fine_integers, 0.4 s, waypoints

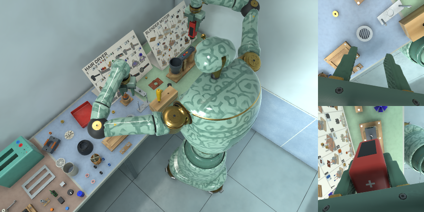R 496 -281 1113, 0 0 -100, -97 -24 0, 42. L 400 280 1047, 0 0 -100, -66 -75 0, 46. Base. Camera -239 529 2029, 41 -29 -86, -63 -78 -4
49550,-28095,111283,24769,-19312,2,4179,40030,27975,104711,29418,-11001,-57,4613,0,0,0

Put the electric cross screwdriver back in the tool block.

48534,-25925,115694,24850,-19202,-6,3155,40036,27986,104675,29415,-11000,-61,4613,0,0,3
